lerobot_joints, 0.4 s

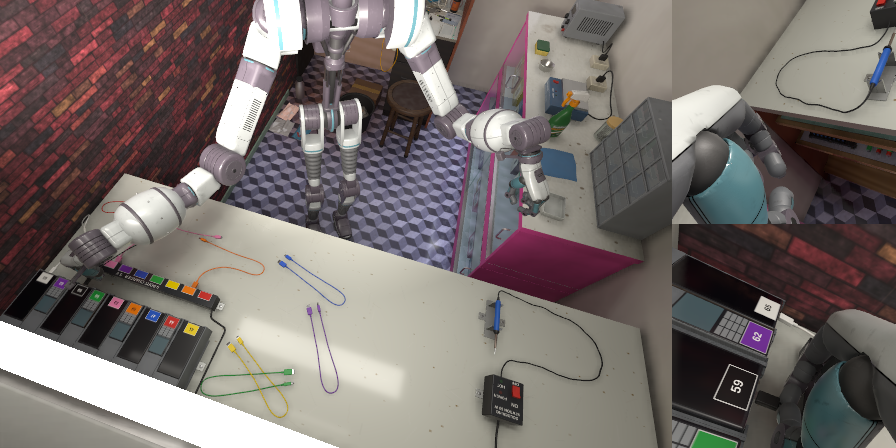R joints 45 27 44 58 -44 -86 75, 525 -909 56, 9 -7 -99, -60 -80 0, 0, tips 24 50 133, 28 64 135, 9 54 89. L joints 24 31 10 113 21 -97 18, 620 482 203, 0 1 -100, -94 -34 -1, 2, tips 24 -42 133, 27 -75 135, 9 -54 93. Torso joints 568. Base. Camera 1068 -282 1102, -48 15 -86, 22 97 5
{"right_j1.pos": 44.8, "right_j2.pos": 26.9, "right_j3.pos": 43.7, "right_j4.pos": 57.6, "right_j5.pos": -44.0, "right_j6.pos": -86.2, "right_j7.pos": 75.2, "right_grip.pos": 0, "right_thumb_x.pos": 24.1, "right_thumb_y.pos": 50.4, "right_thumb_z.pos": 132.8, "right_index_x.pos": 27.9, "right_index_y.pos": 64.4, "right_index_z.pos": 134.8, "right_middle_x.pos": 9.0, "right_middle_y.pos": 53.6, "right_middle_z.pos": 89.1, "left_j1.pos": 23.8, "left_j2.pos": 31.4, "left_j3.pos": 10.4, "left_j4.pos": 113.0, "left_j5.pos": 20.5, "left_j6.pos": -97.0, "left_j7.pos": 18.0, "left_grip.pos": 2, "left_thumb_x.pos": 23.9, "left_thumb_y.pos": -41.7, "left_thumb_z.pos": 132.9, "left_index_x.pos": 26.9, "left_index_y.pos": -74.9, "left_index_z.pos": 135.5, "left_middle_x.pos": 9.0, "left_middle_y.pos": -54.0, "left_middle_z.pos": 92.8, "t1.pos": 567.8, "forward.pos": 0.0, "left.pos": 0.0, "turn_left.pos": 0.0}

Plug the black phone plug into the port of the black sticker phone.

{"right_j1.pos": 46.4, "right_j2.pos": 27.9, "right_j3.pos": 42.9, "right_j4.pos": 54.0, "right_j5.pos": -44.5, "right_j6.pos": -85.0, "right_j7.pos": 76.5, "right_grip.pos": 0, "right_thumb_x.pos": 26.7, "right_thumb_y.pos": 62.7, "right_thumb_z.pos": 125.6, "right_index_x.pos": 30.6, "right_index_y.pos": 51.8, "right_index_z.pos": 126.9, "right_middle_x.pos": 9.0, "right_middle_y.pos": 54.0, "right_middle_z.pos": 82.4, "left_j1.pos": 24.0, "left_j2.pos": 31.3, "left_j3.pos": 10.1, "left_j4.pos": 112.7, "left_j5.pos": 20.3, "left_j6.pos": -96.9, "left_j7.pos": 18.0, "left_grip.pos": 2, "left_thumb_x.pos": 23.8, "left_thumb_y.pos": -41.5, "left_thumb_z.pos": 132.9, "left_index_x.pos": 26.1, "left_index_y.pos": -74.9, "left_index_z.pos": 134.8, "left_middle_x.pos": 9.0, "left_middle_y.pos": -54.0, "left_middle_z.pos": 93.4, "t1.pos": 568.0, "forward.pos": -0.1, "left.pos": 0.0, "turn_left.pos": 0.0}
